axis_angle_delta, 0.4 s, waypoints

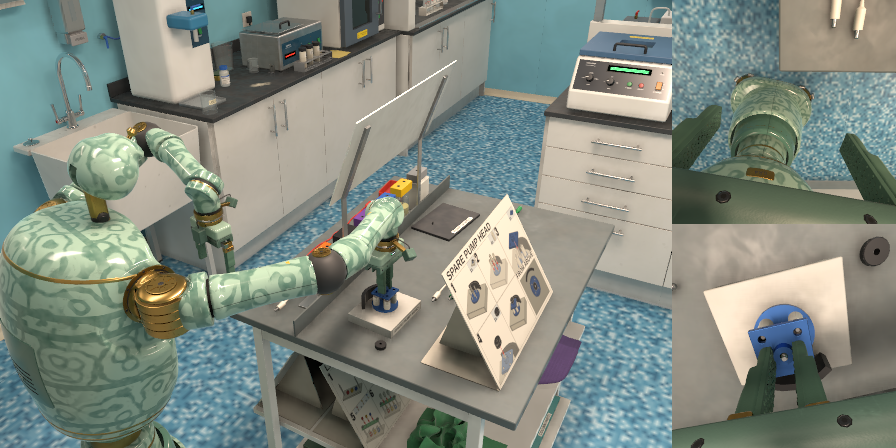R 634 -318 92, 0 0 -100, -99 -15 0, 17. L 348 -6 169, 0 0 -100, 0 -100 0, 110. Base. Camera -363 -1192 1030, 60 63 -49, 71 -71 -4

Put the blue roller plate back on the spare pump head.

right position: 0.0 0.0 -0.9; rotation: -0.08 -0.98 -0.18 0.1; gripper: 1.2
left position: 0.0 0.0 0.0
